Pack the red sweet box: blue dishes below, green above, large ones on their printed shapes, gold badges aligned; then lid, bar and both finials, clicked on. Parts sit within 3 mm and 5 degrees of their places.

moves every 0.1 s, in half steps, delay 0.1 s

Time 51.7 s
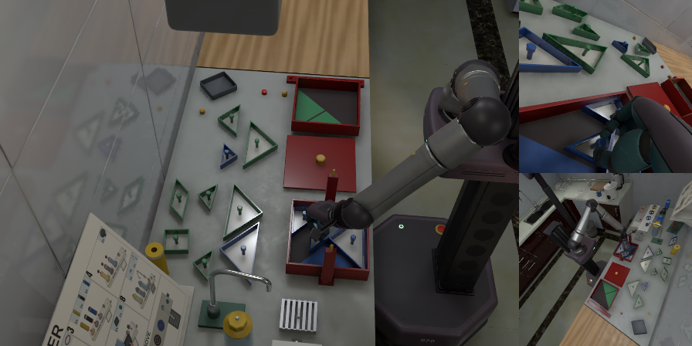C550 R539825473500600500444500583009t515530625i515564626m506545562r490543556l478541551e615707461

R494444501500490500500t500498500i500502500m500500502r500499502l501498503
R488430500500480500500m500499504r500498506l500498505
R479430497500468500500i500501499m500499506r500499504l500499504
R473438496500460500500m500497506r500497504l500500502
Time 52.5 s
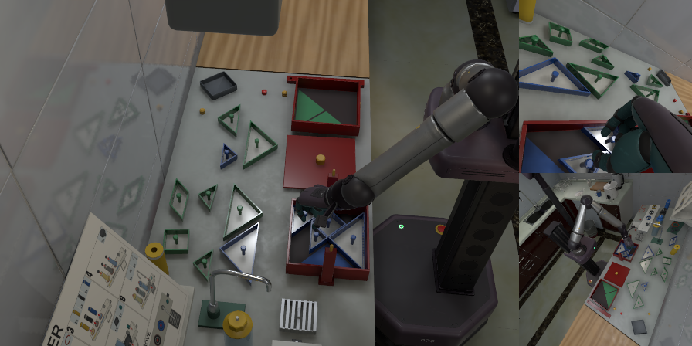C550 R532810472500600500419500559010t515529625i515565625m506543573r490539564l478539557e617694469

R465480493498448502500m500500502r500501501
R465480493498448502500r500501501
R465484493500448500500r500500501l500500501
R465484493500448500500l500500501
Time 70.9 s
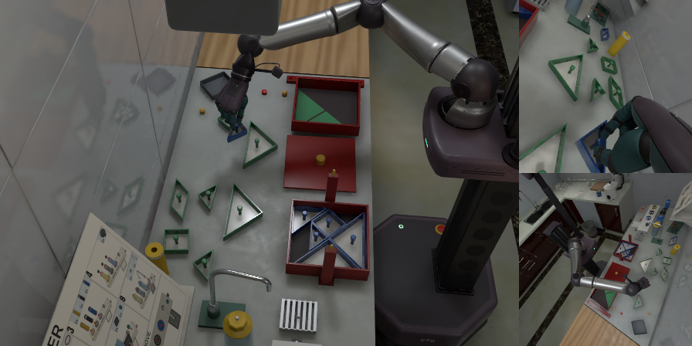C550 R490801558499600501442500419003t515535624i516560625m507545563r490542556l478541551e586735603

R600508548498546500500r500501499l500501500
R591530543498542498500
R569542532498530498500e563480529
R546542522500520498500e539496518
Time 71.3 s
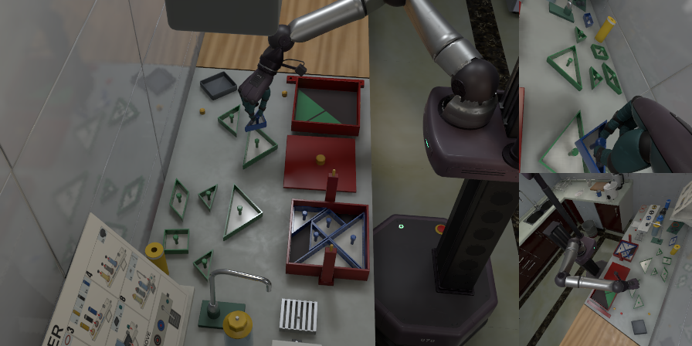C550 R502804564500600500427500432003t515535624i516560625m507545563r490543556l478542551e601726611

R524530511e518504510
hold
R504506501
hold
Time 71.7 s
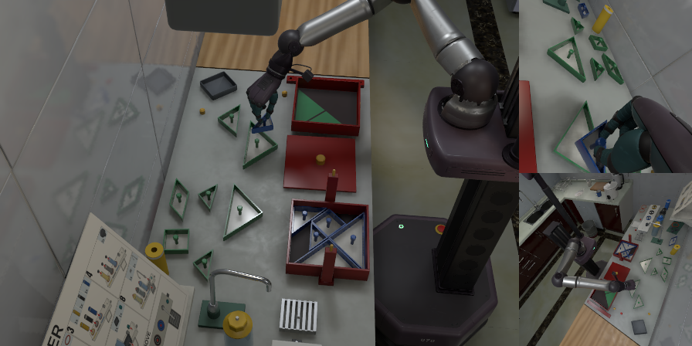C550 R505808565500600500424500435003t515535624i516560625m507545563r490543556l478542551e603726612

hold
hold
hold
B500505500
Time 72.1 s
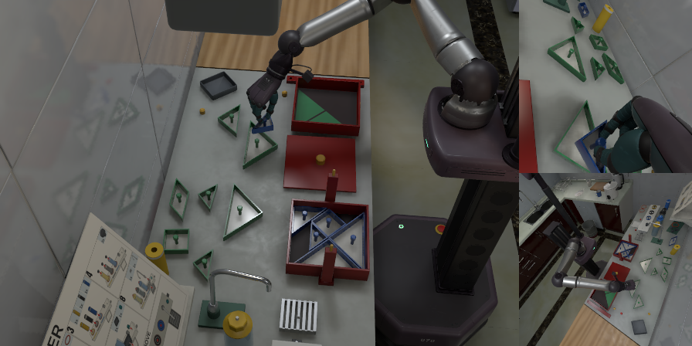C550 R505808565500600500424500435003t515535624i516560625m507545563r490543556l478542551e603727612

B500513500
B500523500
B500532500
B500541501
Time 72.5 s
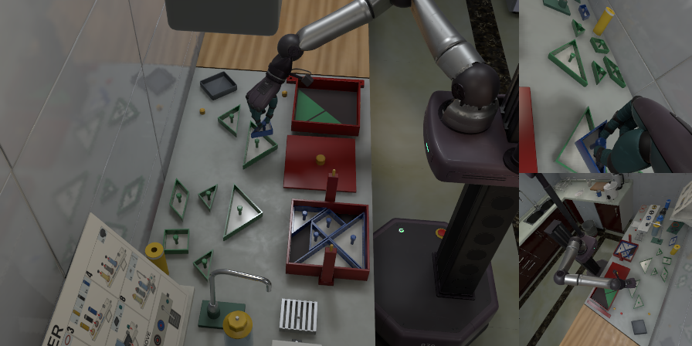C550 R504808557500600500424500435003t515535624i516560625m507545563r490543556l478542551e602726603

B499549501
B499556501
B500561500
Rt500508498i502491497 B500566500
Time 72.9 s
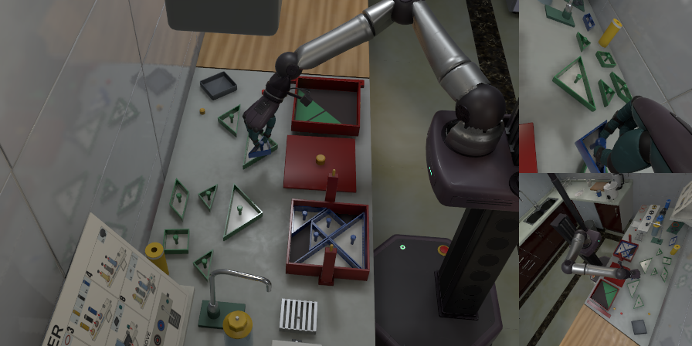C550 R502808534500600500424500435003t515535624i516560625m507545563r490543556l478542551e600726581

B500570500
B500572501
R504496497500500502500 B500572501
B500572501
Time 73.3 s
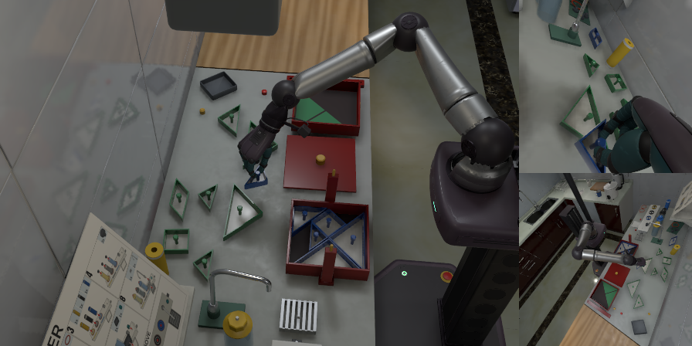C550 R499808504500600500424500435003t515534624i516560625m507545563r490543556l478542551e597727551

B500570500
B500567500
B500563501
B500557501
